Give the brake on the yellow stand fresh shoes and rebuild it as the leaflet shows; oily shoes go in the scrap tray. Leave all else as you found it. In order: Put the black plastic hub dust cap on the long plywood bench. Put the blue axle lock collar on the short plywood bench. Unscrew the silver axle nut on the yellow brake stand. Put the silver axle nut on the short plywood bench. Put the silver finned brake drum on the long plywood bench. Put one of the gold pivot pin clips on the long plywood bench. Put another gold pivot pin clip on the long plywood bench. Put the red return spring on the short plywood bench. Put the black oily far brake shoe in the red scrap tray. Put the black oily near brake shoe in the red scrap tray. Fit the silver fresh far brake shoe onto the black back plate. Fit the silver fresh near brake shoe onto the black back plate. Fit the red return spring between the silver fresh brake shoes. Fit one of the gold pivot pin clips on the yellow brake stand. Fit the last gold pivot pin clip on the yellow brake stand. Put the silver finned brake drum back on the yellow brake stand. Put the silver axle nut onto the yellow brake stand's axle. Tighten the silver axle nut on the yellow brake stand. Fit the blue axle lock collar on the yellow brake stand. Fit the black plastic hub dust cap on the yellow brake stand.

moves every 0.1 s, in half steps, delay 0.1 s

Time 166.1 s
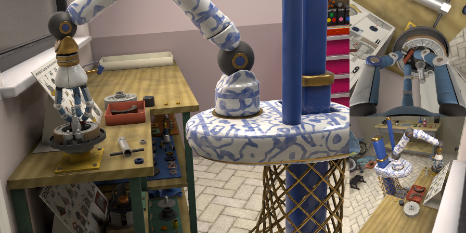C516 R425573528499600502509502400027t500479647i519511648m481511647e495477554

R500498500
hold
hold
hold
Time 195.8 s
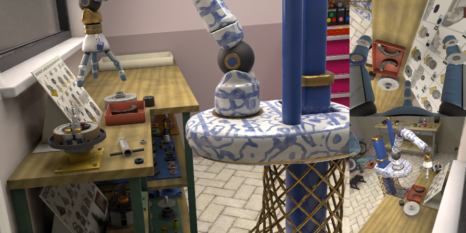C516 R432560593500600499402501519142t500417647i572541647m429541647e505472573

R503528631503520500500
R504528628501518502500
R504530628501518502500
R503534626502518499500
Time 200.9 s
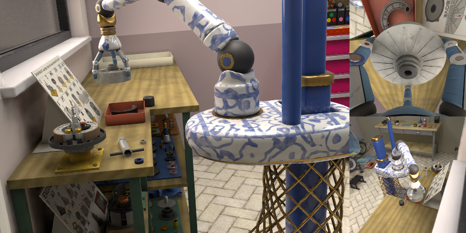C516 R432563645500600500414500551132t500427647i564538647m436538647e495486592

R497452401
R497458396
R495462397
R495466397
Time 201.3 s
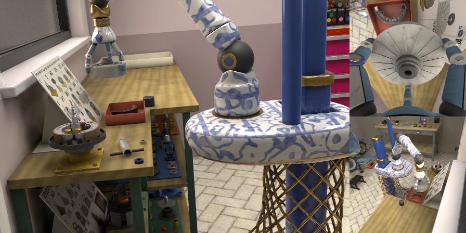C516 R431555623500600501414500551132t500427647i564538647m436538647e500477580

R497468396
R497470394
R495474395
R495478395
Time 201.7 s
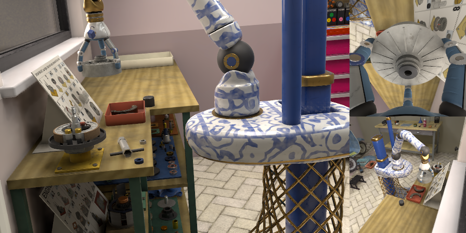C516 R430550600500600501414500551132t500427647i564538647m436538647e505472570

R494480393i449471497m549468497
R495482395
R496486392498500501500
R496488392
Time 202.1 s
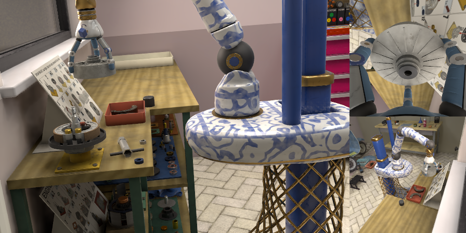C516 R429547577500600500414500551132t500427647i564538647m436538647e508470563

R495490395
R495494395
R495496395
R494500393
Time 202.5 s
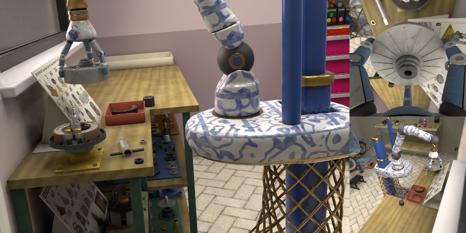C516 R427547554500600500414500551132t500427647i563538647m436538647e507470557

R495506395
R497512396
R496518399e475516476
R496534409
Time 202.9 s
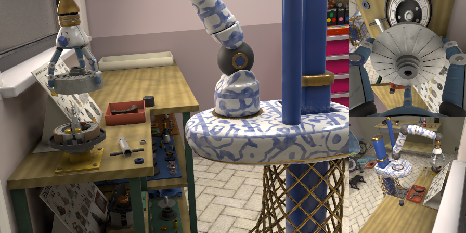C516 R426551531500600500414500551132t500427647i563538647m436538647e503473551

R498548425
R500552456
R501546487t499537501i450469497m550469497
R501524502
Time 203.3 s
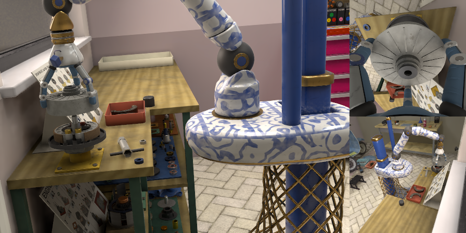C516 R426562517500600500414500551132t500427647i563538647m436538647e497476547

R501502504
hold
hold
hold
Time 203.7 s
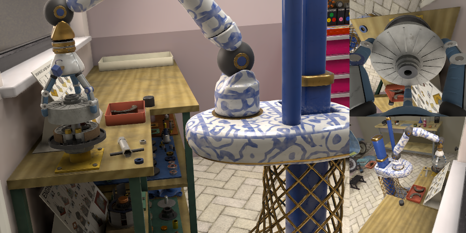C516 R425565518500600500414500551132t500427647i564538647m436538647e497476547

hold
R502496499
R503500498
R502504499
R501502502
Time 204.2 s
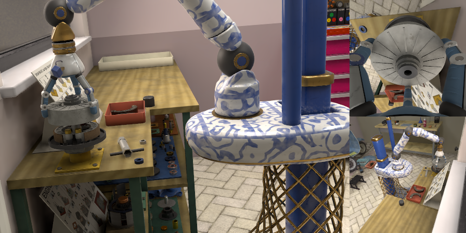C516 R426566518500600500414500551132t500427647i564538647m436538647e497477546

R501502502
R503502500
R502504499
R500504500
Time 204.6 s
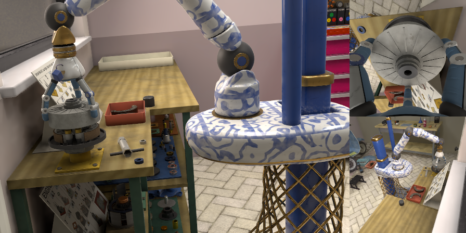C516 R426569518500600500414500551132t500427647i564538647m436538647e496477546

R501502502
R501500502
R501500502
R502502499
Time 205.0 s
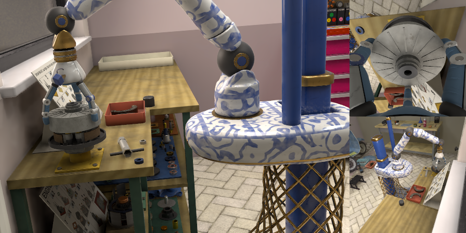C516 R425571518500600500414500551132t500427647i564538647m436538647e495478546

R503504500
R503504500
R501502502
R500502500
